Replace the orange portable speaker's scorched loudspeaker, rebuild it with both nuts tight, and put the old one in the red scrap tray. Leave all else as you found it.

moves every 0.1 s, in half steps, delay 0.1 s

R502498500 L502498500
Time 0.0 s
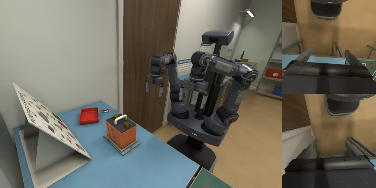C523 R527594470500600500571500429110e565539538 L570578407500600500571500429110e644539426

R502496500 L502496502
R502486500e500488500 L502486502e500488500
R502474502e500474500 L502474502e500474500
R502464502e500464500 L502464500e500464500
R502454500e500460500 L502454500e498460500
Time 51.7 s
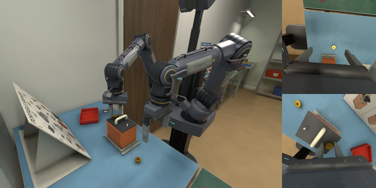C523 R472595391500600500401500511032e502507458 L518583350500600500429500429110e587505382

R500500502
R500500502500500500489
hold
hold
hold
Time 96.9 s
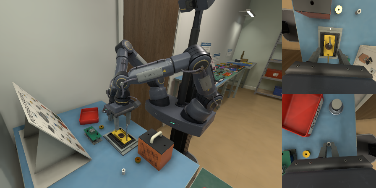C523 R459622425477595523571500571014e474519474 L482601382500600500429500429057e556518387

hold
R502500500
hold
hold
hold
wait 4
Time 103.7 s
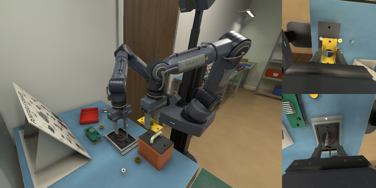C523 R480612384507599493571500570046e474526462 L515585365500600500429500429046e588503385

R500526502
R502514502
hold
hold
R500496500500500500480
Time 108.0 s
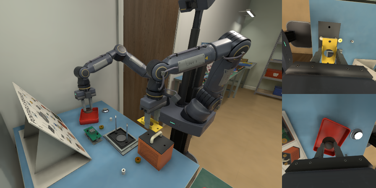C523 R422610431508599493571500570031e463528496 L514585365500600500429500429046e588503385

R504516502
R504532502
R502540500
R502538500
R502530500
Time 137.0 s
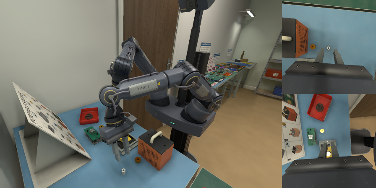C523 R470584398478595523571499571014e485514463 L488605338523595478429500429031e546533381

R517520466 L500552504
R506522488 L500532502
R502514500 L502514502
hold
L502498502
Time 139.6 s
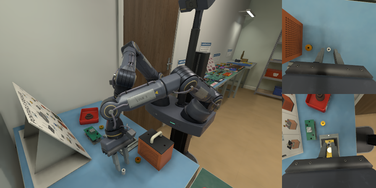C523 R472594391477595523571500571014e486520454 L488615339522595477429500429031e545537380

hold
R502516502 L502512502
R502534502 L502528502
R500546502 L502534502
R500550500e486522488 L502526500500500500480
R502552502e486524488 L502512502
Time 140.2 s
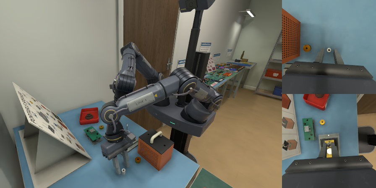C523 R472601391477595523571500571014e485522453 L488620339523595477429500429031e544539379

R502550502e490522488 L502504502
R502540502e492518488
R502528500e494514490
R500520500e496512494
R500514502500500502507
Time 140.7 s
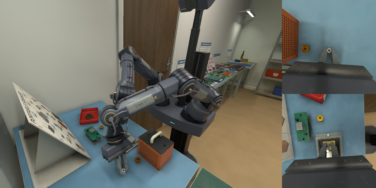C523 R472614391477595523571500571014e482527449 L488622339523595477429500429013e544540379

R502506502
hold
hold
hold
hold
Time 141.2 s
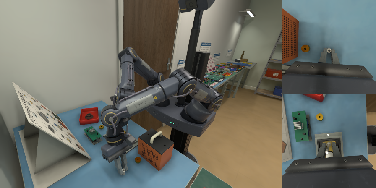C523 R472615391477594523571500571021e482527449 L488622339523595477429500429013e544540379

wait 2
R500480502500500500540
R500460502500500500540
R502438500498500500540
R502422500498500500540 L502494502
R502412500500500500540 L502476502
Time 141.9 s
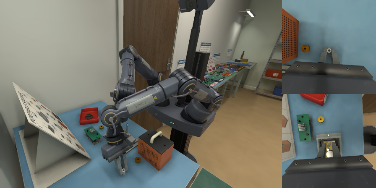C523 R472608391477594523571500571021e483524451 L488622339523595477429500429013e544540379

R496418502500500498530 L502454500
R472434500494500494500 L502428500
R442456497488500488500 L500406502
R418480497482500484500 L500396504
R408496495480500480500 L502398510
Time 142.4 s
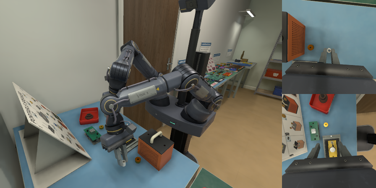C523 R464588390483597517571500571062e481520459 L488605339522595477429500429013e546533382

R404504493478500480500 L502404528
R412514493478500480500 L501420554
R436544497484500486500e456548505 L501446580
R464574499e464546501 L503474598
R486582500498500500500 L502492602
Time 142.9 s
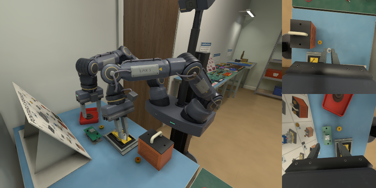C523 R442595389500600500571500571062e470531461 L487585353522595477429500430013e550521390

R498572500 L502498600
R502552500 L503504586
R504534500 L503512570
R502514500 L503518538
L502522516
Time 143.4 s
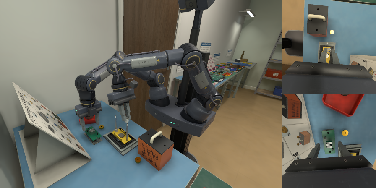C523 R440610389500600500571500571062e467536461 L488586375523595477429500430013e551516397

L502514504
hold
hold
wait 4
L502500500
hold
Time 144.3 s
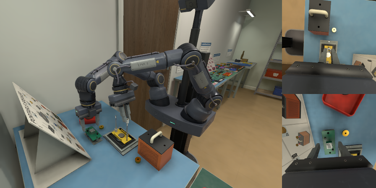C523 R441610389500600500571500571062e467536461 L488589376523595477429500429013e551516397

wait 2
L504500500
L502504500
L502508500
L502510502
L502510502
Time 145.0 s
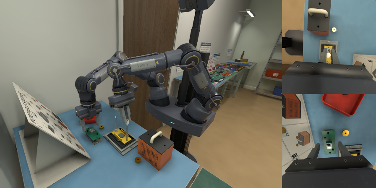C523 R441610389500600500571500571062e467536461 L488590376523595477429500429013e551517397

L502510500
L502510500
L502508500
L502508500
L504510500
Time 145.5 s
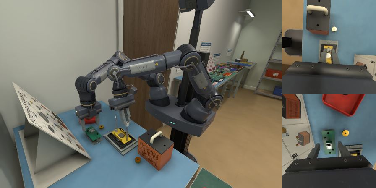C523 R441610389500600500571500571062e467536461 L487593376523595477429500429013e550518396

L504508502
hold
hold
hold
R502514502 L502514500
R502530502 L502532500
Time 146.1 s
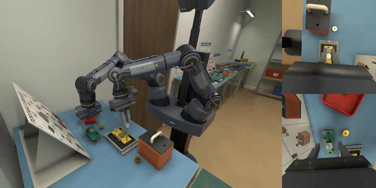C523 R441610389500600500571500571062e467536461 L488595376523595477429500429013e550518396

R502544500 L502546500
R502546500 L502552500
R502538500 L502552500
R502526500 L502548500
R502518502 L502540502
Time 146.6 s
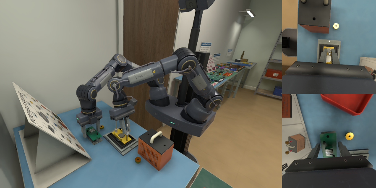C523 R441621389500600500571500571062e466540460 L487607376523595477429500429013e547521395

R502514502500500500481 L502528500
L502518500
R502500500 L504514500500500500507
L504508500
L502502500
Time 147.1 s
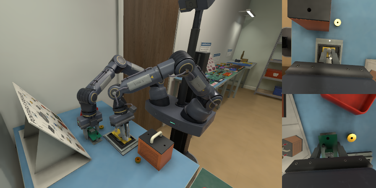C523 R441625389500600500571500571048e465541459 L488615376523595477429500429013e545524394

hold
hold
hold
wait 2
L502486500
L502472500500500500540
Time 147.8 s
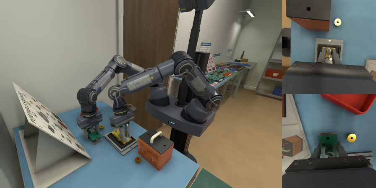C523 R441625389500600500571500571048e465541459 L488615376523595477429500429020e545524394

L502456502500500500540
R502496500 L502444502500500500540
R502476500 L502434500500500500540
R502452502 L506430498500500502540
R502422502 L518426494502500504540
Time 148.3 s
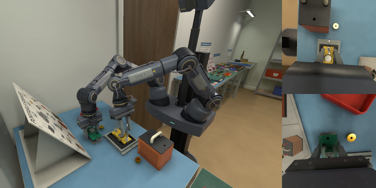C523 R441623389500600500571500571048e465540459 L487603376523595477429500429036e548520395

R502400500 L534426487506500506540
R504388498 L562450473512500510540
R508392500 L583478463516500516530
R530404498e520470504 L593494457518500518500
R556422497e522468506 L591498459518500518500
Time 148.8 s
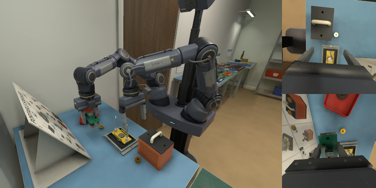C523 R442595389500600500571500571048e471529462 L502588369512598487429499429109e572506389

R582454493e524466508 L581500465518500516500
R602482492 L570500471516500514500
R608496492 L548506481510500508500
R604500494 L524512490504498504500
R586504495 L508510496
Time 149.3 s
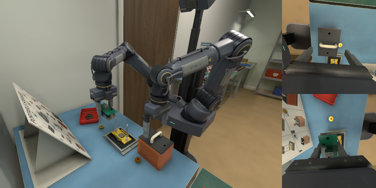C523 R463586386499600500571500571048e477521464 L520589361500600499429500429109e589503385

R568510497 L504504500500500500500
R540516499
R514520500
R502514500
hold
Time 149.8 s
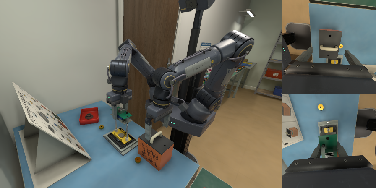C523 R478590385500600500571500571048e480518463 L521590361500600500429500429109e590503385

hold
hold
R502498502
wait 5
R500498502 L500498502
hold
R500498504
hold
hold
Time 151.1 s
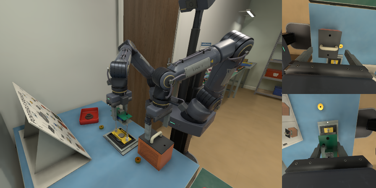C523 R478591385500600500571500571048e480519463 L520590361500600500429500429109e590503385

hold
R502502500
R502506500
R502510502
R500508502
R500508502
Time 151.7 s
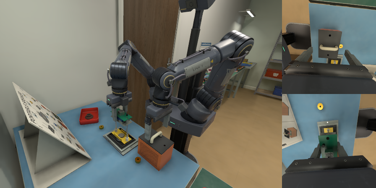C523 R478593385500600500571500571048e480519462 L520590361500600500429500429109e590503385

R502508502
R502510502
R502510502
R502508502
R500508502
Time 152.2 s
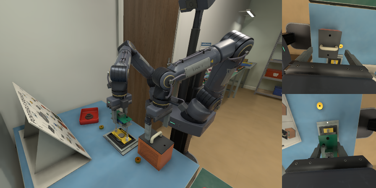C523 R478595385500600500571500571048e479520462 L520590361500600500429500429109e590503385

R500508502
R502508502
R502508500
R500508500
R500508502
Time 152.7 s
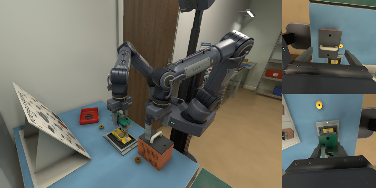C523 R478598385500600500571500571048e479521462 L520590361500600500429500429109e590503385

R502508502
R502508502
R502508502
R502508502
R502508502
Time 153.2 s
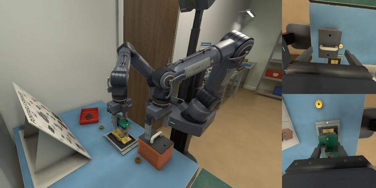C523 R478601385500600500571500571048e478521461 L520590361500600500429500429109e590503385

R500508502
R500506502
hold
R502500500
hold
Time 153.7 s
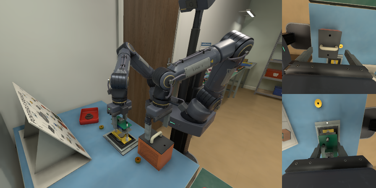C523 R478603386500600500571500571048e478522461 L520590361500600500429500429109e590503385

hold
R500514502 L502520502
R500530502 L502542502
R500534502 L502556500
R502528502 L502560500
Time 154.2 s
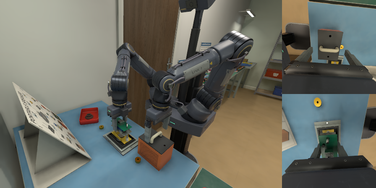C523 R478607385500600500571500571048e477523460 L520595361500600500429500429109e588504384

R502522502 L502550502
R500516502 L502536502
L502516502
R502500502
L500498502
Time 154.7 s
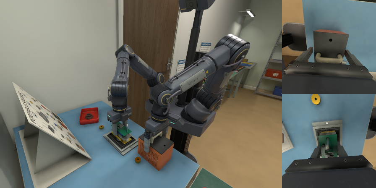C523 R478613385500600500571500571048e476525458 L521607361500600500430500429109e585506381

R502500502500500500511 L500498502500500500476
hold
hold
hold
hold
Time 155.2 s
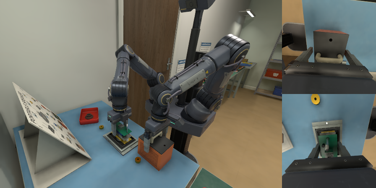C523 R478613385500600500571500571059e476525458 L521607361500600500430500429109e585506381

hold
hold
hold
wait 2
R500478502e496500506
R500456502
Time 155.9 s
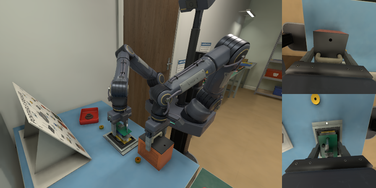C523 R478611385500600500571500571059e476525459 L521607361500600500430500429089e585506381

R500430502
R500412502500498500500
R490412508500494500500
R478428518500488500500 L502496502
R466452525500480500500 L502476502
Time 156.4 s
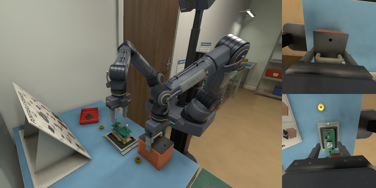C523 R476591387500600500567500574059e479519465 L521607361500600500429500429089e585506381

R456478531500472500500 L500450500
R447494537500468500500 L498420500
R443498539500466500500 L500398500
R445500541500466500500 L498390504
R443498541500466500500 L490392508
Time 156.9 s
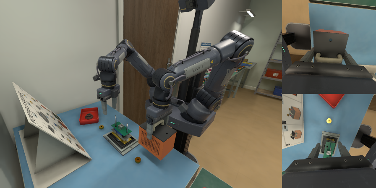C523 R463588396500600500545500589059e475518472 L521588361500600500430500429089e590503385

R445498539500468500500 L466406519
R449500535500470500500 L443424533
R460500527500476500500 L421452547
R474498520500482502480 L411478553
R488498510500478502500e490510508 L407494555
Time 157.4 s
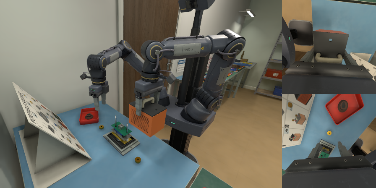C523 R449588405500600500519500598059e471520480 L504568370500600500429500429089e580503389

R498502502500470500500 L407498555
R502518502500472500500 L411500553
R504534502500476500500 L415506549
R502550500500474500500 L443530533
R502560500500468500500 L472554518
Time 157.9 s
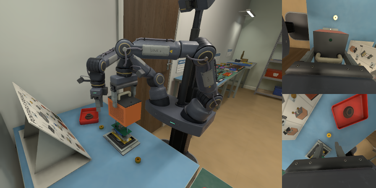C523 R449594405500600500496500600039e469523480 L482570383500600500429500429089e562510392

R504562500500468500500 L494566506
R504560500498468500500 L502570502
R502560500498468500500 L504570500
R502558500500470502500 L504566500
R504544500500478502500 L504550500
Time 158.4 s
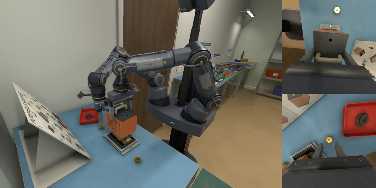C523 R448611405501600500466501594039e464530479 L480589384500600500429500429089e557514391

R502528502500484500500 L504532500
R502512502 L502514500
hold
hold
hold
hold
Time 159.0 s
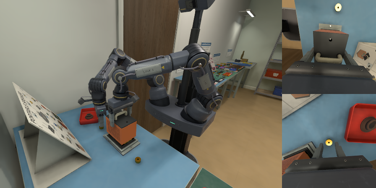C523 R449617405500600500457500590039e462533479 L480596384500600500429500429089e555516390

hold
L504496500
hold
L504496500
R502498500
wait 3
L502500500
L502504500
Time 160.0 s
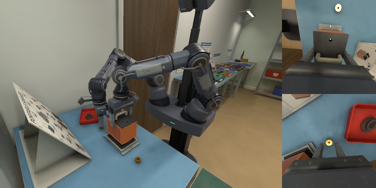C523 R449616405500600500457500590039e462533479 L480596384500600500429500429089e556516390

L504508500
L504506500
L502506500
L502506502
L502506502
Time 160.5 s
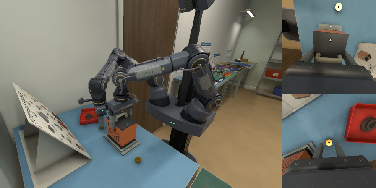C523 R449616405500600500457500590039e462533479 L480599384500600500429500429089e555517390

L502506500
L502506500
L504506500
L502506500
L502506500
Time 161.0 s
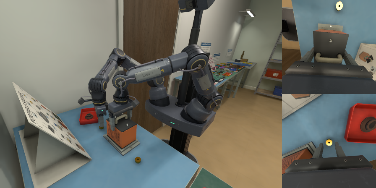C523 R449616405500600500457500590039e462533479 L480602384500600500429500429089e555517389

hold
hold
L502496500
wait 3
R504508500 L502498502500500500521
R504518500
R502524502
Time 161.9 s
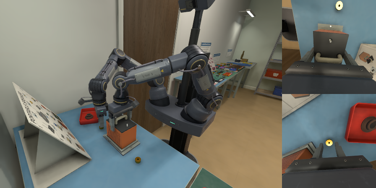C523 R449619405500600500457500590039e462534478 L480602384500600500430500429089e554518389

R502524502
R502520500
R502516500
R502508500
hold
